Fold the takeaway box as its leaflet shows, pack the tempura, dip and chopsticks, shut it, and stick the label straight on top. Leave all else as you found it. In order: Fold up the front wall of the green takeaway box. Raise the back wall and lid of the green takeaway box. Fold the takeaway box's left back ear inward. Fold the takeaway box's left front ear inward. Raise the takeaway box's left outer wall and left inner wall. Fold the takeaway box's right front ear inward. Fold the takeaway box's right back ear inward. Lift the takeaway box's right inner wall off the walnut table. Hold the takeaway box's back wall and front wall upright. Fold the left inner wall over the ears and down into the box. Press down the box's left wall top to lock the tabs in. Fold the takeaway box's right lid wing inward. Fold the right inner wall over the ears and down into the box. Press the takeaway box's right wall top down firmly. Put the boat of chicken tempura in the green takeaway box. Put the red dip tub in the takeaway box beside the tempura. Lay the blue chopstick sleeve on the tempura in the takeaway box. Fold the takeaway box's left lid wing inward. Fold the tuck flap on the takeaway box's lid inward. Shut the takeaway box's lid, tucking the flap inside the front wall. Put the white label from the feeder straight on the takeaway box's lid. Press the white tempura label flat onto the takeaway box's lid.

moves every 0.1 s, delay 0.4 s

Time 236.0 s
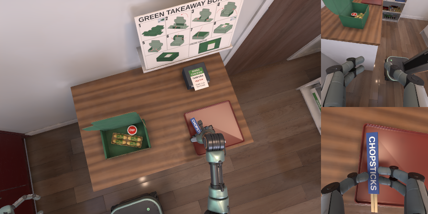C577 R548772278495597524588493548018t500480630i512515630m488515631e554724185 L365748196568569525536497407046t500532646i512469647m488469647e343735109

R459488490500485500500
R460491490499484500500
R460493491499484500500
R461495493500485501500
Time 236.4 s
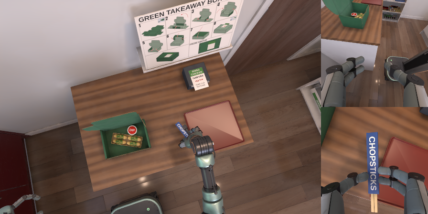C577 R530765274489597523575493566018t500480630i512515630m488515631e551727184 L364748196568569525536497407046t500532646i512469647m488469647e343735109

R461496493500485501500
R461497492500485500500
R460497493500485500500
R459497495500486500500
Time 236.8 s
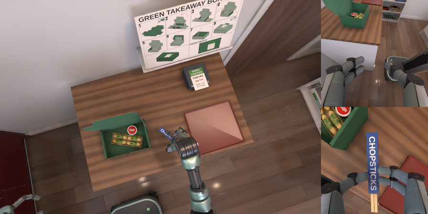C577 R512761270484597519558493581018t500480630i512515630m488515631e542732186 L364748196568569525536497407046t500532646i512469647m488469647e343735109

R459498496500488500500
R458499497500489500500
R458500499500490500500
R459500499500491500500
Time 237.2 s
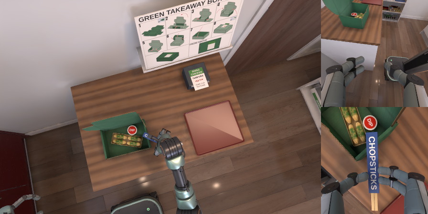C577 R495760267480597515538493592018t500480630i512515630m488515631e529736188 L364748196568569525536497407046t500532646i512469647m488469647e343735109

R459501499500492501500
R462502501500495501500
R465504502500497500500
R468505504501498500500
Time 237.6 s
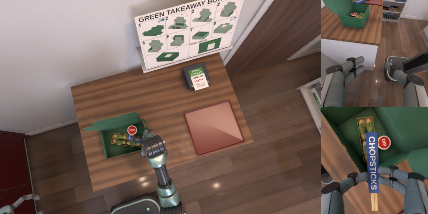C577 R476761267478597511522494597018t500480630i512515630m488515631e512737190 L364748196568569525536497407046t500532646i512469647m488469647e343735109

R472506504
R483503502
hold
hold
